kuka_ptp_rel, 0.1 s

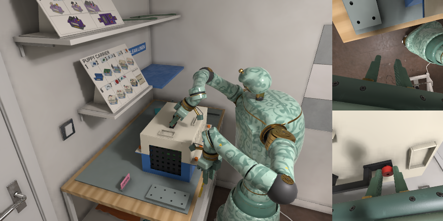R joints 135 -4 -100 77 -124 113 63, 537 42 1158, 53 -21 -82, 37 93 0, 24. L joints 107 69 -83 126 142 -124 52, 398 302 1019, 0 2 -100, -76 -65 -1, 30. Torso joints 277. Base. Camera 597 1039 1728, -2 -89 -45, -100 3 -1

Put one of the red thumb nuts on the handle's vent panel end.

R: PTP_REL {A1 -0.02, A2 0.04, A3 0.04, A4 0.06, A5 -0.02, A6 -0.04, A7 0.09}
R: GRIP(34.2)
